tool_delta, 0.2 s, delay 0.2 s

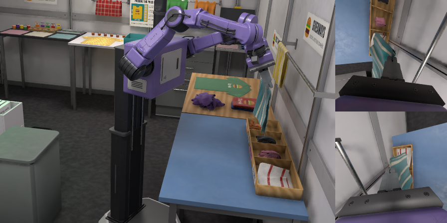R 413 423 1389, 46 89 -6, -88 46 12, 2. L 440 413 1585, 46 89 -6, 88 -46 -11, 3. Base. Camera 1709, 2 37 93, 100 -6 0

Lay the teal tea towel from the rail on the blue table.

R499534560494502505501 L501469557506499503502
